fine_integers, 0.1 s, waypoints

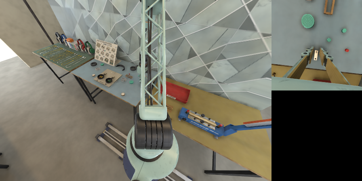R 371 -590 24, 0 0 -100, -1 -100 0, 29. Base. Camera 20 143 792, 34 -57 -75, -86 -52 0
37108,-59027,2425,31404,-166,34,2888,0,0,0

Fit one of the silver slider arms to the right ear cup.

37099,-59005,2434,31389,-303,23,1147,60,2,1
